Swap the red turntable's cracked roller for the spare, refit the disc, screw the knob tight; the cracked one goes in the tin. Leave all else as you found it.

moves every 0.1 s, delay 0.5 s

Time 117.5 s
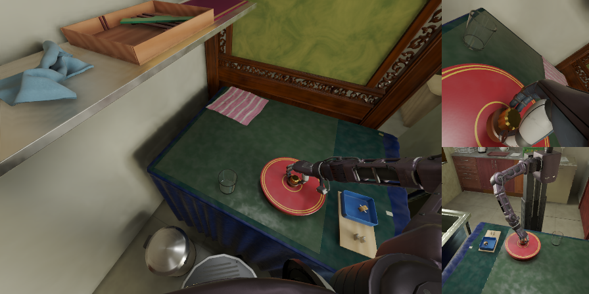C552 R575657333501600501420500561037t513514605i520564605m506564605r492534555l482533549e603561281

R498499499500443500500
R498499499500443500500
R497499499500443500500
R498499499499447499500e468500524
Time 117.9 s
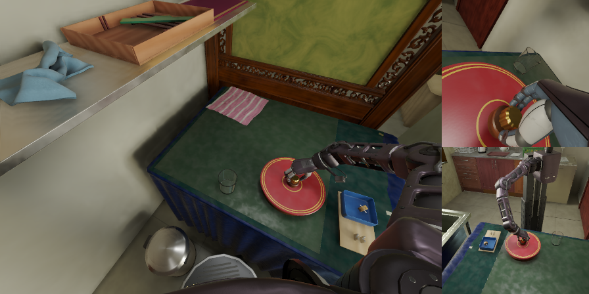C552 R575657332501600501402501479037t513514605i520564605m506564605r492534555l482533550e595568290

R498499499500464499500
hold
R499499498500497500500
hold
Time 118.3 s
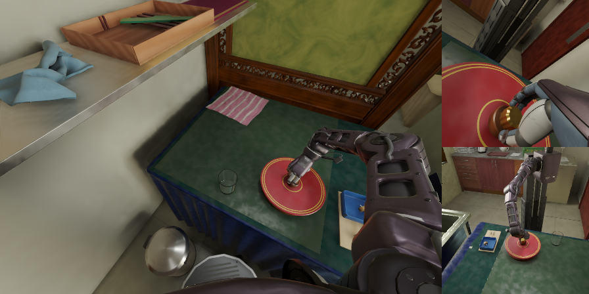C552 R575657332500600501436501423037t513514605i520564605m506564605r492534555l482533550e582572301

hold
R499500499500501500500t500505500i500495500m500495500
R499500499500502500500
R499499499500504500500t500505500i500494500m500495500
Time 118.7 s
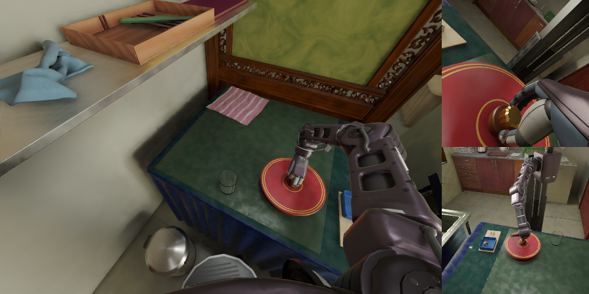C552 R575657332500600501464501407037t513514605i520564605m506564605r492534555l482533550e578571305

R499499499500505500500t500505500i500494500m500495500
R499499499500508500500t500501500i500499500m500499500
R499499499500514500500t501510497i499495498m499495498r500500499
R499500499500530500500t502520494i498490497m499491496r500500497l500500498
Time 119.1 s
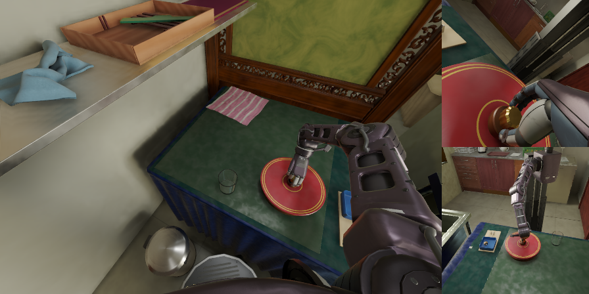C552 R575657332500600501463500407030t513518605i520561606m506561605r492534555l482533550e578571305

R499500499500546500500t503527490i498486496m499488495
R499499498500557500500t502526491
R499499498500559500500m500488496r500500498l501500498
R499498499500559500500r500500498
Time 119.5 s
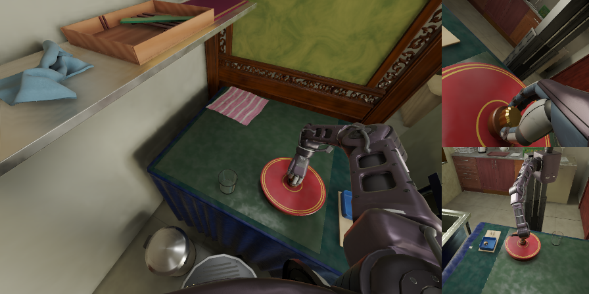C552 R575657332500600500453500412027t513519605i520559606m505559605r492534555l482533550e579571304

R499498499500559500500r500500498l500500498
R499499499501559500500
R499499499501559500500r500500498l500500498
R499499499500559500500
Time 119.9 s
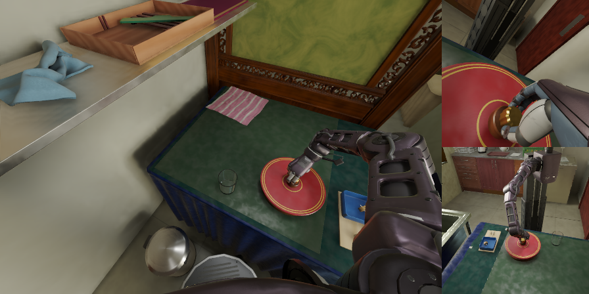C552 R575658332501600500404500471025t512521604i520557605m505558605r492534552l483533547e590569295

R498498500500559500500
R498498501501558500500t504526491r499501499l500501499
R498498501501559500500e502492498
R499498501501559500500e501504497
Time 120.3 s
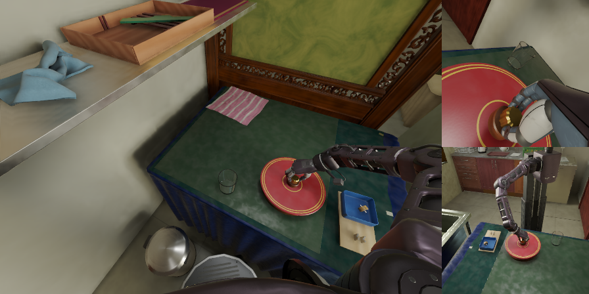C552 R575658332501600500412501548025t512521604i520557605m505558605r492534549l482533545e602564282

R499499500499559499500e499515498
R499499499499559499500r500501499l500501499
R499499499499557499500
R499501499500551499500
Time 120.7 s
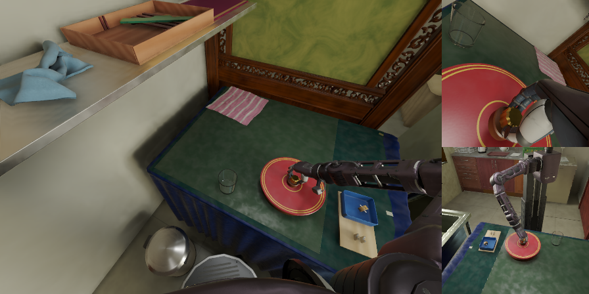C552 R575657332499600500463500593024t512520604i520557605m505558605r492534548l482534544e605560278

R499504499500543499500
R500506498500537499500
R500507498500536500500
R500507498499536500500e482511519
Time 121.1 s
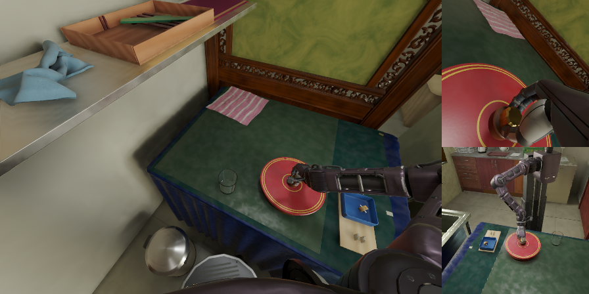C552 R575657332499600499548501588024t512521604i520558605m505558605r491535547l482535543e603565280

R499507499499536500500e482510518
R499506499499536500500e479504522
R499506499499536500500e477497525
R499506499499536500500e475493527
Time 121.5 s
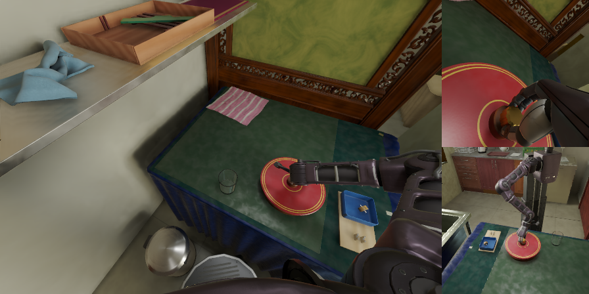C552 R575658332499600500581500558024t513521604i520558605m505558605r491535547l482535543e597570287

R499506499499534500500e478495522
R500506498499523500500e485500513
R500505498499511500500e492501506
Rt509525491i497487496r500501499
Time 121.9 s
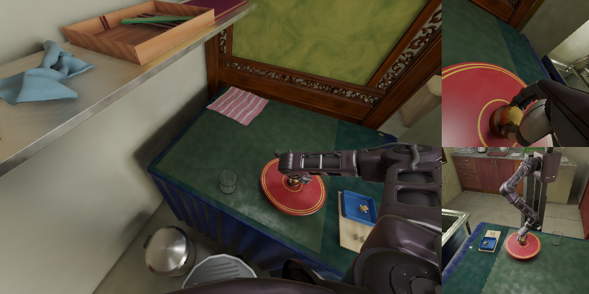C552 R575658332499600501599501513024t512521604i520558605m505558605r491535547l482535543e590571295

hold
hold
R500506498500498500500t505513497i499493499m500493498
R500506498500497500500t499500500i501500500m500499500
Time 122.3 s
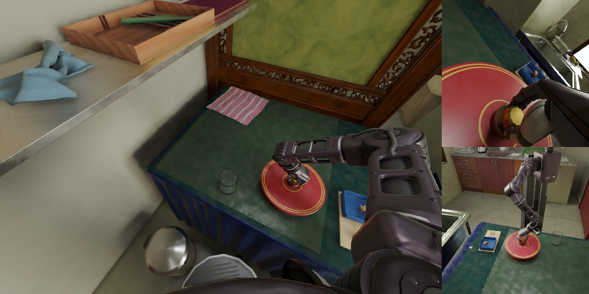C552 R575658332500600500598500481023t508522604i521557605m506558605r491535547l482535543e585569300

R500505498500497500500t500498500i500502500m500502500r500499500
R500505499499497501500t500497500i499505500m500504500
R500500499499496501500t502494500i499508500m500507500r500499502l500500501
R500496499500492501500t504494500i499509501m500508501r500499503l500498504
R500496499500477500500t504497500i499508501m499507501r500499506l500499503
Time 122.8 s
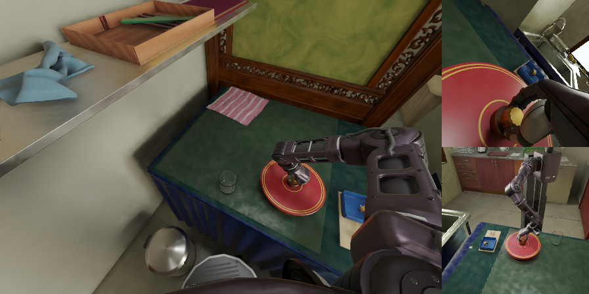C552 R575659332500600500598500482025t508520604i521557605m506559605r492536547l482535543e585569301

R500497500500461500500i499502501m499500501l501498503e513491491
R498499499500450500500i500499500m500497500l501499504
R498499499500448500500i500497500r500500502e526496475
R499500499500448500500i500498500r500500502e531503465
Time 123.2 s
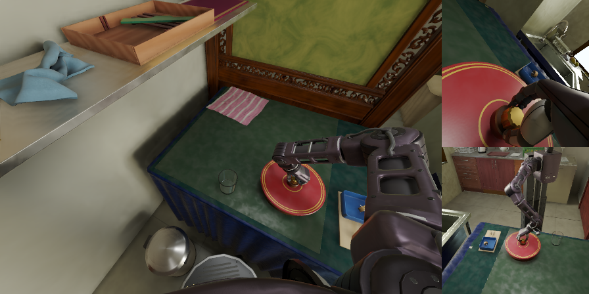C552 R575659332499600499599500485034t509516604i521562605m506563604r492535548l482535543e586568300

R500500499500448500500e531506460
R500499500501447500500t500501501r500500501l500500501
R500499500501447501500
R499499500501448501500e519492470
